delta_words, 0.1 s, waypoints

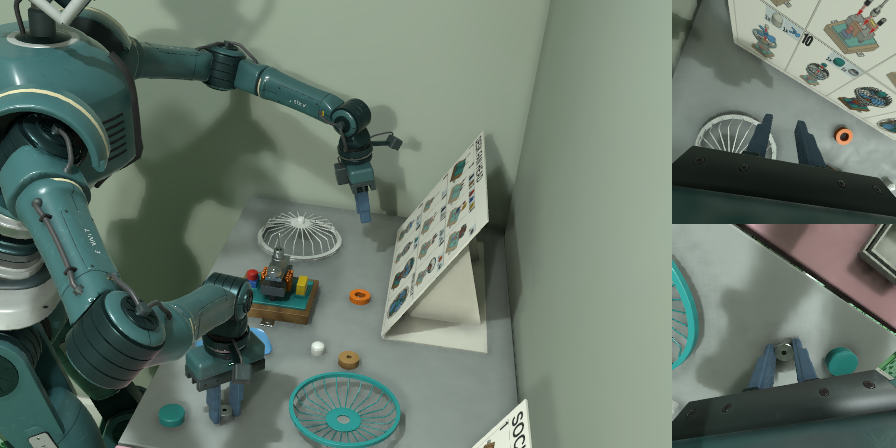R -103 869 1016, 1 100 0, -82 1 -58, 24. L 117 770 1535, 21 98 3, 16 0 -99, 32. Base. Camera 882, 4 46 89, 100 -8 0

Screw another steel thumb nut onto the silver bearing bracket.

R right 1 up 4 near 1 tipleft 1 close 24 L right 0 ccw 1 B501500500
